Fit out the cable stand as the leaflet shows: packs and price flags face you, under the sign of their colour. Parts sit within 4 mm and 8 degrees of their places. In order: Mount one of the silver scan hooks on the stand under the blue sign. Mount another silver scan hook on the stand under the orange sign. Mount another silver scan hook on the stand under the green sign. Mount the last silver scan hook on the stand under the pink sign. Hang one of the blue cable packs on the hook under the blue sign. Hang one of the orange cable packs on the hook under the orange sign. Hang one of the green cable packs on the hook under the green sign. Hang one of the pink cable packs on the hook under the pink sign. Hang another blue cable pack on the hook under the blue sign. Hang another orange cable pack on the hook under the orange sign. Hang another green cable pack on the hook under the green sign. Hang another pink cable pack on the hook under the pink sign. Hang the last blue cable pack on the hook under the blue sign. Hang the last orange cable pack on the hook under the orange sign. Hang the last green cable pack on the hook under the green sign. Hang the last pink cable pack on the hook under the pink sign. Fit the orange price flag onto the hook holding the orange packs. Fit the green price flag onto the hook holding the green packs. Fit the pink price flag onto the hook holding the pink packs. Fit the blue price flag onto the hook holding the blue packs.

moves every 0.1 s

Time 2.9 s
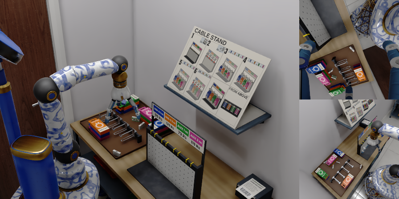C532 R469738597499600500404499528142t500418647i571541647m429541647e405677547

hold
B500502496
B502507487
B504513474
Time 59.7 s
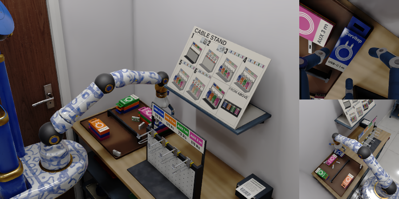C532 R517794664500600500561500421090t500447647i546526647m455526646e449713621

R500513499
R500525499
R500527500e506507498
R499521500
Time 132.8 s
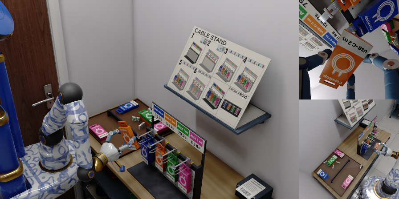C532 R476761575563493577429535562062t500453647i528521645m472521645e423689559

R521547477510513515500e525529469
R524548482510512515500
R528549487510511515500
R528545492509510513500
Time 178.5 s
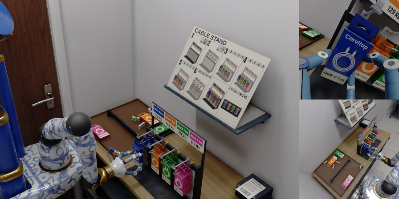C532 R488790582580500560560500420063t500453646i529521645m472521645e433709538

R508501506
R509502506
R510503507
R506502505
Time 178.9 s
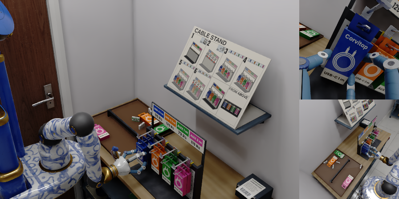C532 R492792584580500560560500420063t500453646i529521645m472521645e436711539

hold
R500500500
hold
R500500500
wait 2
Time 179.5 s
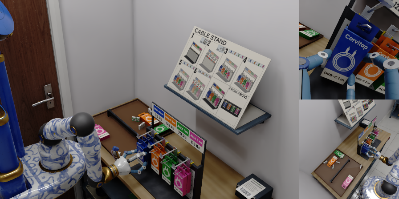C532 R492792584580500560560500420063t500453646i529521645m472521645e436711539

R499500499
Ri495491498m505491499
hold
hold
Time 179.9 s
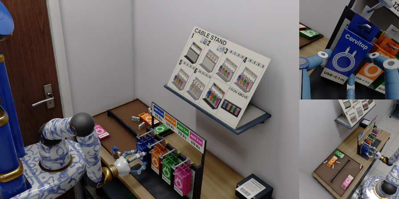C532 R492792584580500560560500420063t500453646i529521645m472521645e436711539

Rt500508499i498495499m502495499
R500500500500499500500t500501500i500500501m500500499
Rt500499500i501500500m499500499
Rt500499500i502501500m498501500
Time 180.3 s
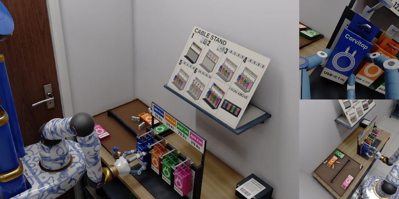C532 R492792584579500561561500421066t500451647i529523646m471523645e436711539

Rt500498500i502501500
Rt500498500i503501500m497501500
Rt500493500i513505501m487505501
Ri513503501m487503501
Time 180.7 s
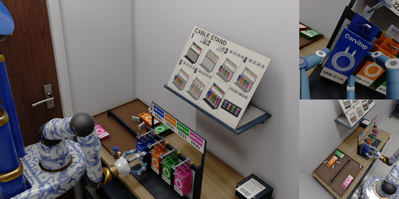C532 R492792584579500561561500421078t500447647i536525646m464525646e436711539

Rt500497500
Rt500501500i505500500m495500500
R492500494t500504500
R480500485t500502500i503500500m497501500
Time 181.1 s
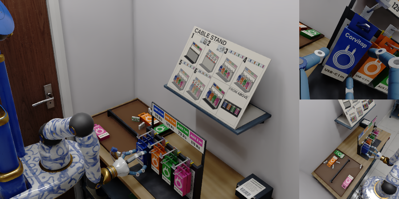C532 R489792582580500561561500420087t500447647i544526647m457526646e435711538

R472498488496496496500t500499500i503501500m496501500
R471496500489490491500t500499500
R472494511485484487500
R472492517482481484500
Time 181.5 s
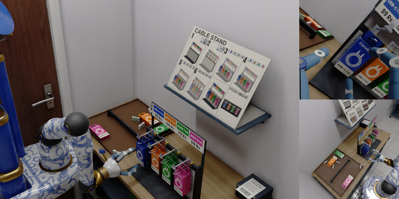C532 R476790584569500573571478433091t500446647i546527647m453527646e431709537

R474491521481479482500
R476492523482478481500
R478492525482478481500
R480492526483478481500
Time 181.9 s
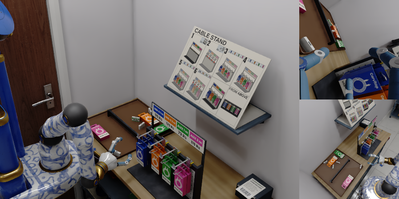C532 R465786594544507590575443467091t500446647i546527647m453527646e430702543

R482493528484478481500
R485494529484478480500
R487493530485477480500
R489493530485477481500
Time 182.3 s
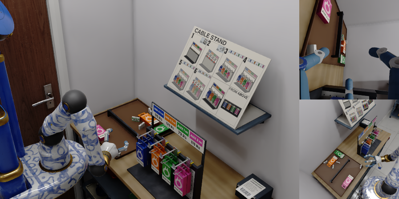C532 R458784607516520597558419507091t500446647i546527647m453527646e428694554

R492495530486478481500
R494495531487478480500
R495496532487477480500
R497497532488477480500
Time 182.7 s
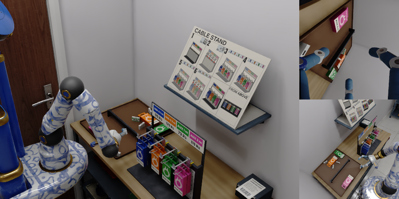C532 R454783621492538592524411539091t500446647i546527647m453527646e424687567

R500497532489477480500
R503498532489477481500
R506499532490476481500
R508500532491476481500
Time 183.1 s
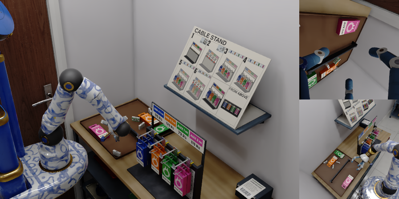C532 R455783634474557578480418553091t500446647i546527647m453527646e422684578

R511502532492476481500
R513503532493476481500
R516504532494475481500
R518504533494475481500
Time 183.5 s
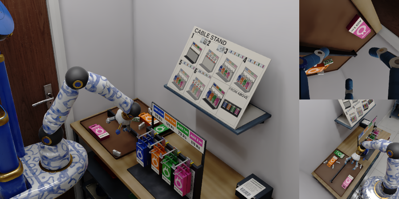C532 R461785648465572560439434544091t500446647i546527647m453527646e426685585

R520506533494475481500
R521507533495475482500
R523508533495474482500
R524509532495474482500
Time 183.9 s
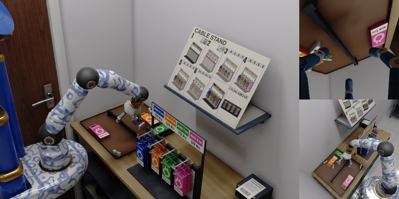C532 R471789662467586539411458517092t500446647i546527647m453527646e435691594

R525510532494474482500
R526511532494474482500
R526513532494474483500
R526514532493473483500
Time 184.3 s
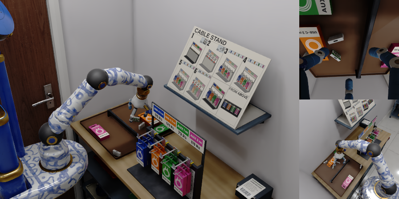C532 R482794676478595520404481481092t500446647i546527647m453527646e443700608

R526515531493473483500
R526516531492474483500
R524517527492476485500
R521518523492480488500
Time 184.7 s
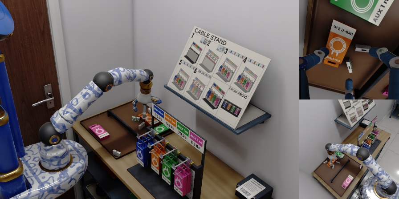C532 R494802689495600504416498446092t500446647i546527647m453527646e447712624

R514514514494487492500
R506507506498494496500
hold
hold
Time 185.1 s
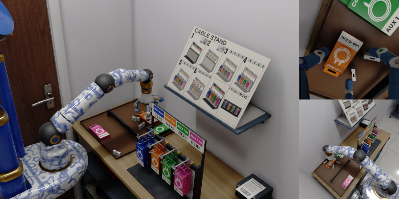C532 R496804691500600500421500439092t500446647i546527647m453527646e448718630

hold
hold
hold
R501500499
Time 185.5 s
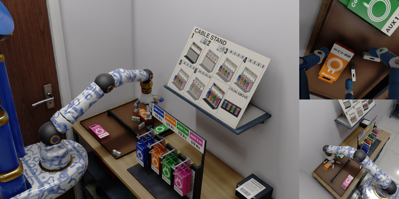C532 R496805691500600500421500439092t500446647i546527647m453527646e448718630

hold
hold
hold
R491495509499502499500
R482492519499503499500
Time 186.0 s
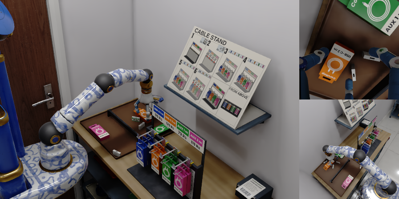C532 R495804692500600500420500440092t500446647i546527647m453527646e447717631

R479498525500500500500
R483506525501497501500
R491506516
hold
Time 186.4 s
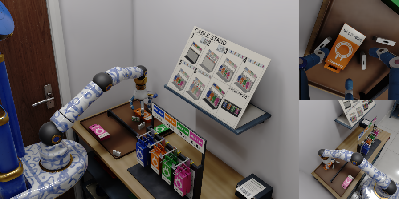C532 R488805702500600500421500439092t500446647i546527647m453527646e444720636

R500500500
hold
hold
hold
R499509500
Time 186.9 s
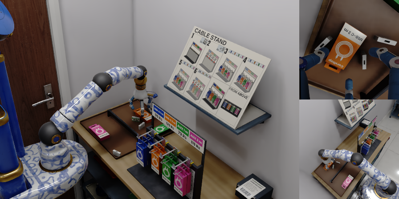C532 R488805702500600500421500439092t500446647i546527647m453527646e444720636

R498519500
R499519500
R499513500
R499508499
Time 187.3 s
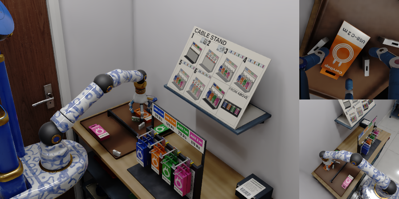C532 R488812702500600500421500439092t500446647i546527647m453527646e445722637

R499504499
R498502498
R496502497
R497503497
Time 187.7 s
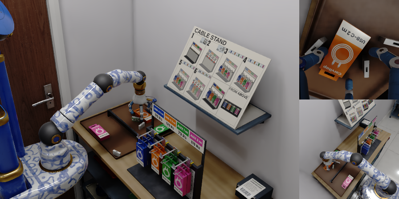C532 R487813701500600500421501439093t500444646i546527647m453527646e445721637

R499504499t500503500
R501504500t500501500
R501505500
hold
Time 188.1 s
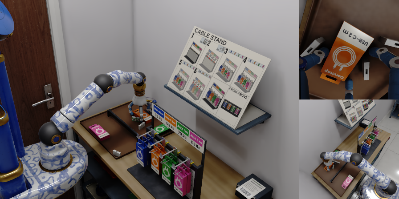C532 R487815701500600500421500439092t500446647i546527647m453527646e446722637

hold
Rt500502500i498499500m503499500
Rt500508500i496498500m505497500
Rt500506500
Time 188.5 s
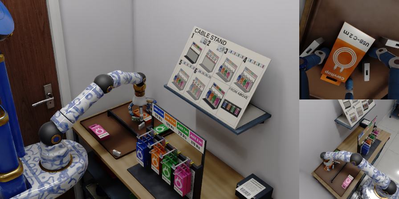C532 R487815701500600500421500439085t500450647i544526647m456525646e446722637

Rt500505500i496498500m505497500
Rt500499500i496497500m504497500
Rt500499500i496497500m504497500
Rt500502500i498499500m502498500
Rt500508499i493496499m507496499
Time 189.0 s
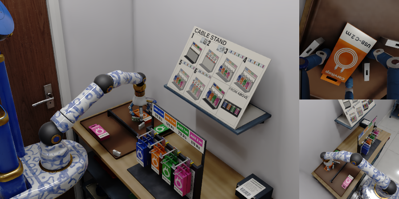C532 R487815701500600500421500439079t500451647i540523647m460523646e446722637

Rt500512499i488493498m512493498
Rt500513498i487492497m513492497
R500498500t500515498i488491497m512491498
R500487500t500517497i492490498m508491498
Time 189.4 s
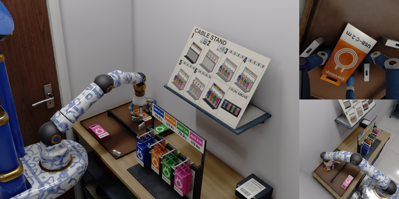C532 R487815701500600500421500439065t500453647i531522645m470521645e446722637

R500475500t500516497i496490499m504491499
R499471500i499490499m501490499
R499474500t500515498i494492498m505492498
R499485500
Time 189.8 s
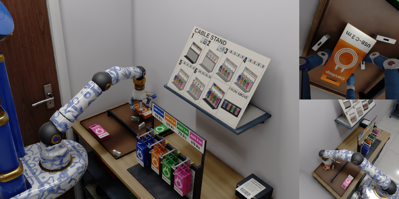C532 R487804701500600500421500439063t500453647i529521645m471521645e444718635

R500495500
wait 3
Ri496492498
hold
R500499501
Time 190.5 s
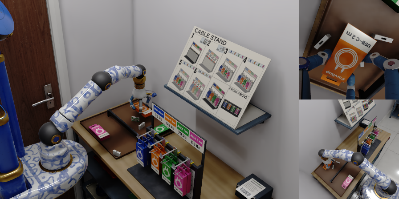C532 R487803701500600500421500439063t500454647i529522645m471522645e444718635

hold
hold
hold
R502486492507499494500
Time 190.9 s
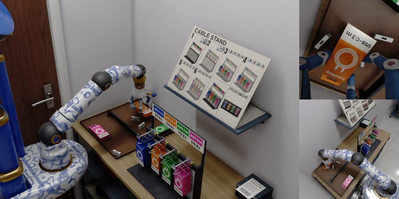C532 R487802701501600501421502439063t500454647i529522645m472522645e444718636

R505471483514499488500
R506458473519499484500
R508454470521500482500
R507451467520501481500
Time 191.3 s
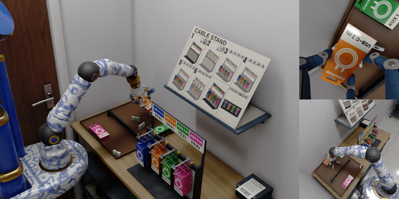C532 R491784691526592530426539445063t500454647i529522645m472522645e433694615

R505451466517502480500
R504452466515503481500
R503453465514504481500e451477467
R501454464512505481500
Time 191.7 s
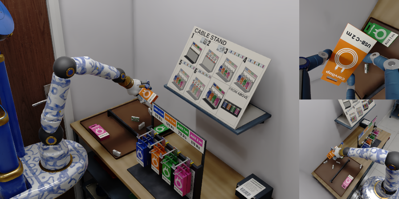C532 R494762676553571547440570461063t500454647i529522645m472522645e411680598

R500457466510506482500
R500469476506505488500
R500483486503504494500
R501489491502503496500e483499502
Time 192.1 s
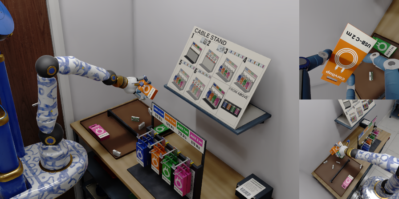C532 R494750667566557549450582472063t500454647i529522645m472522645e395676593

R500491492501502496500e482500508
R500492491500503496500e481500511
R499492491501502496500e480501511
R499491492501502496500e482502509
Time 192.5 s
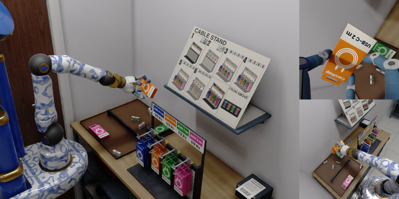C532 R494746663571552547455585474063t500454647i529522645m472522645e387676597

R500491491501502496500e484502507
R500490492502502496500e484502507
R499483484503505493500
R498470470504509488500
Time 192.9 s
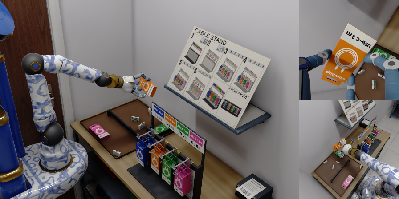C532 R494740656579543544462590480063t500454647i529522645m472522645e378678602

R498463460505511484500
R500462455506512483500
R502466453507513483500
R503469452507512484500
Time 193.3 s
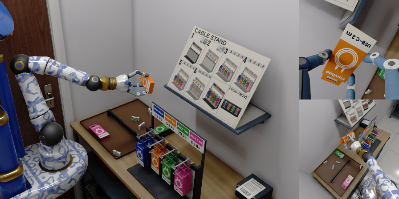C532 R494723636593518532483598494063t500454647i529522645m472522645e359686616

R505474450507512486500
R508478447508511487500
R509483445509509489500
R510489444510508491500
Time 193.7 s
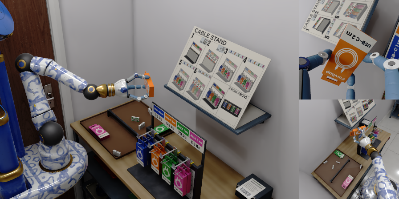C532 R498714613598498519500600508063t500454647i529522645m472522645e361689625

R511495443511506493500
R511501442512504494500
R510507441513503496500
R508514442514501499500
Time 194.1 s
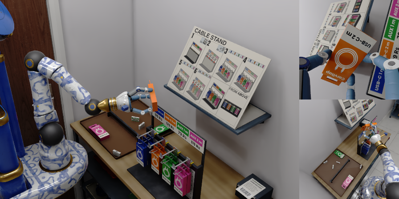C532 R502715587599489512508596527063t500454647i529522645m472522645e376681614

R505521445515498501500
R503527448517496502500
R499532453518495504500
R495537457519493507500
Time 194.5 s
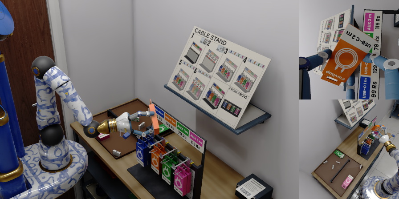C532 R503727566598490515501586551063t500454647i529522645m472522645e391676591

R491543463520491509500
R488548468522490510500
R486552476523489512500e519514441
R485555485524488513500e516520440
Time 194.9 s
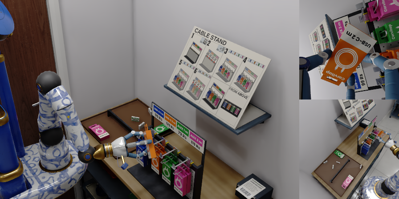C532 R497749554596497529479562576063t500454647i529522645m472522645e402680566

R486556494524488514500e515525442
R488557503524487515500
R492556512524487514500
R497555520523486514500
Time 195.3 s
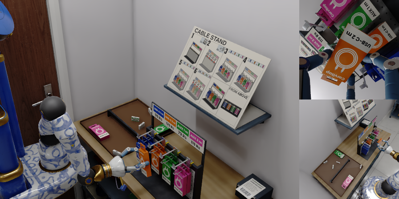C532 R492774558588502547454524586063t500454647i529522645m472522645e410694541

R501548524520487512500
R504538523515489510500
R504524517510492507500
R502510508
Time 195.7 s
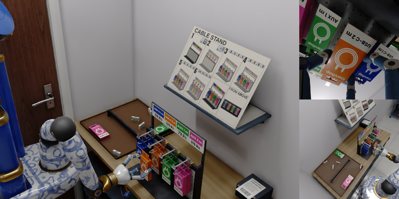C532 R494788566580500560440500580063t500454647i529522645m472522645e420709529

R500502501
hold
hold
R504497504500500500500
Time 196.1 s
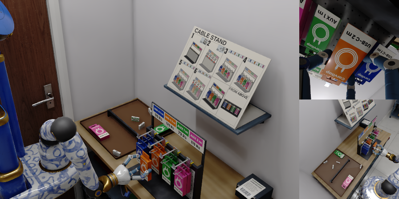C532 R494788566580501559441500580063t500454647i529522645m472522645e420709529

R507495508
R508496508501500500500
R508498507
R508500506
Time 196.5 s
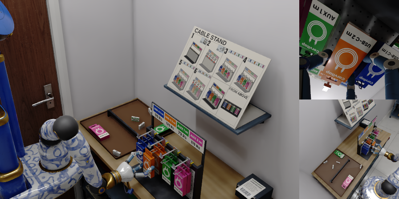C532 R497787570580500560440499580063t500454647i529522645m472522645e422708530

R508500506500501499500
R509502507
R509503507
R506502504
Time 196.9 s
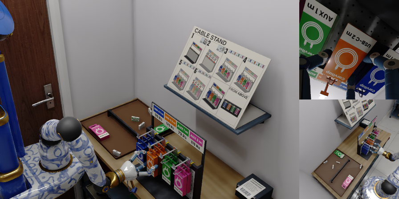C532 R501788573581500559441500581063t500454647i529522645m472522645e425710531

hold
hold
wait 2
R500500500500499500500t500507499i498496499m502496499
Rt500499500i499500500m501500500
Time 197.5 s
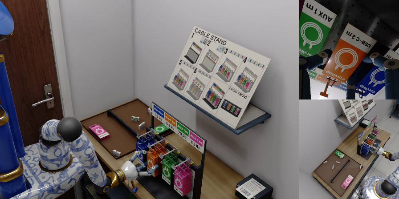C532 R501788573580500560440500580063t500453647i529522645m472522645e425710531

Ri501500500m499500500
Rt500499500i502501500m498500500
Rt500499500i503501500m497501500
Rt500498500i503501500m497501500
Rt500493500i512504501m487504501
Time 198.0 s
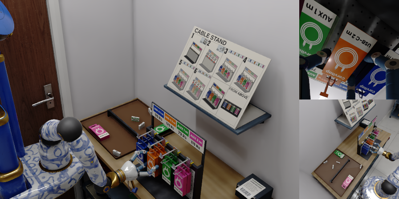C532 R501788573580500560440500580069t500450647i531524645m470524645e425710531

Ri512503501m487503501
Rt500497500i510502501m489502501
Rt500502500
R499500500t500504500i503499500
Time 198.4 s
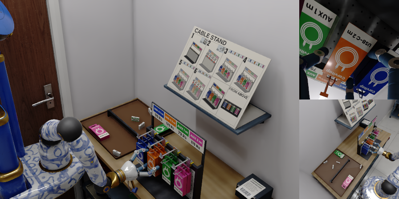C532 R501788573580500560440500580087t500445647i542526646m457526646e425710531

R490500493e491499496
R479501484500500501500t500499500i503501500m497501500e484497493
R479503479502504507500i503502500m496501500
R486506478504509515500
